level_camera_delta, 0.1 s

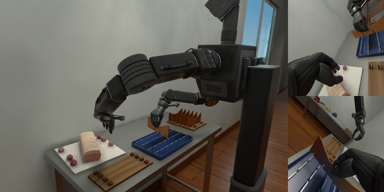R 88 428 1073, -6 100 -7, -67 -9 -74, 0, tips 13 34 105, 17 48 105, 3 45 105, -11 41 102, -23 43 92. L -155 377 884, -1 97 26, 3 26 -97, 16, tips 13 -25 105, 18 -54 105, 4 -54 105, -11 -54 102, -24 -55 92. Base. Camera 572, 0 23 97, 100 -2 0

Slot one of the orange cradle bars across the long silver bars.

R461524461500481501501t500510496i500495498m500499499r501499500l500500500 L500500500500500500499t500501500i500500500m500500500r500500500l500500500 B500500500
